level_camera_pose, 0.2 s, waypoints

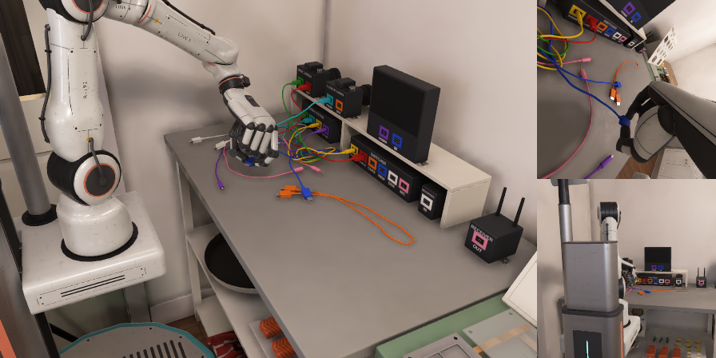R -55 576 1052, -20 94 -28, 83 1 -56, 5, tips 25 48 154, 25 85 156, 9 64 89, -14 61 79, -31 60 72. Base. Camera 1504, 0 51 86, 100 1 0
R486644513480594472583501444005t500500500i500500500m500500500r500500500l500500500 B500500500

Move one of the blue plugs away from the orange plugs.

R484645518473593474573502431000t501511496i502489494l501500501
